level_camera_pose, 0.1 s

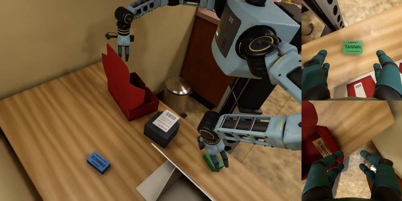R -82 609 950, 0 100 0, -13 0 99, 38, tips 19 -27 131, 19 27 131, -19 27 131, -19 -27 131. L 317 658 412, 36 92 16, 37 1 -93, 112, tips 19 65 131, 19 -65 131, -19 -65 131, -19 65 131. Base. Camera 1541, 8 70 71, 99 -11 0
R479652487500600500487500599038t500500500i500500500m500500500r500500500 L579664353536592516537501407112t500500500i500500500m500500500r500500500 B500500500

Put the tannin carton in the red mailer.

Rr500499500 L580664352537591515538500407112
